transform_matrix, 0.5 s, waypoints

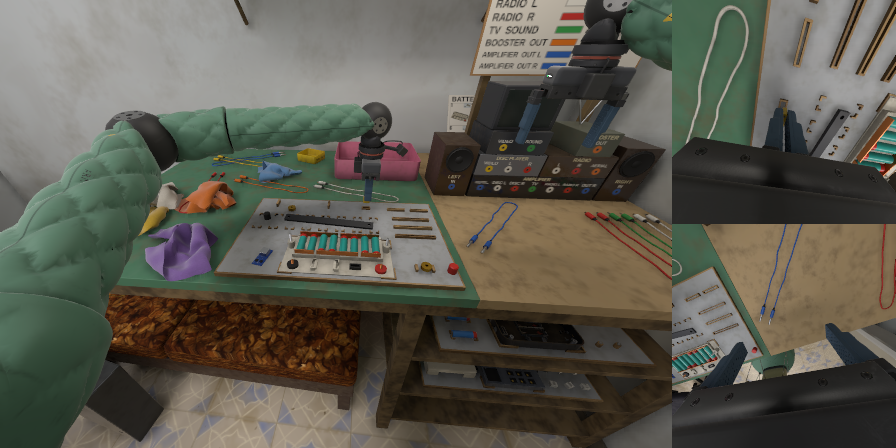R 728 -306 1087, 0 0 -100, 0 -100 0, 110. L 804 59 879, 0 0 -100, -99 -13 0, 5. Base. Camera 150 16 1232, 80 17 -57, 21 -98 0
right matrix: 1.000 0.000 -0.002 0.728 0.000 -1.000 0.000 -0.306 -0.002 0.000 -1.000 1.087; gripper: 0.110
left matrix: 0.126 -0.992 -0.002 0.804 -0.992 -0.126 0.002 0.059 -0.002 0.002 -1.000 0.879; gripper: 0.005
base: 0.000 0.000 0.000

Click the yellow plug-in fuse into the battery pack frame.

right matrix: 1.000 0.000 -0.002 0.727 0.000 -1.000 0.000 -0.306 -0.002 0.000 -1.000 1.087
left matrix: 0.127 -0.992 0.002 0.693 -0.992 -0.127 0.002 0.057 -0.002 -0.002 -1.000 0.920; gripper: 0.000
